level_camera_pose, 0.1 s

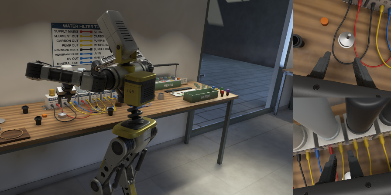R -394 565 1916, -29 87 39, 81 0 59, 24. L -498 583 1578, -30 86 40, 81 0 59, 50. Base. Camera 727, 2 31 95, 100 -7 0
R402641729471587539581500559024 L375646645470586540581500559050 B500500500

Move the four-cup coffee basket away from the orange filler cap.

L377644640471587540581500559050
